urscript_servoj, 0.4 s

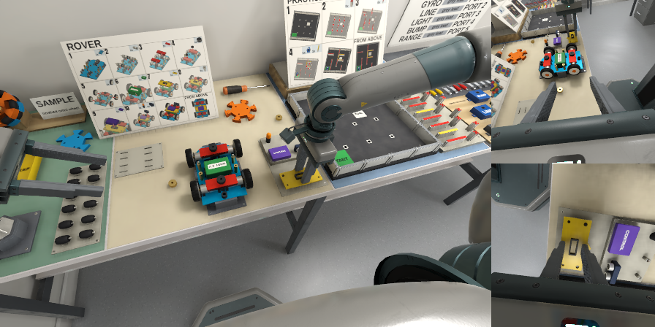R joints 102 55 -124 131 -101 68 -15, 445 -285 31, 0 0 -100, 100 1 0, 34. L joints 75 74 -79 123 -52 51 -58, 463 200 196, 0 -82 -57, -100 0 0, 70. Torso joints 657. Base. Camera 126 -20 588, 58 -17 -80, -27 -96 0
servoj([1.7814, 0.9633, -2.1580, 2.2801, -1.7543, 1.1848, -0.2584]) # right
rq_move(187) # right
servoj([1.3099, 1.2951, -1.3862, 2.1539, -0.9015, 0.8945, -1.0095]) # left
rq_move(116) # left
set_torso([0.657])
set_base([0.000, 0.000, 0.0000])

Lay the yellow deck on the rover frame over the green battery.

servoj([1.7712, 0.9617, -2.1595, 2.2767, -1.7653, 1.1799, -0.2553]) # right
set_base([0.000, 0.000, 0.0002])
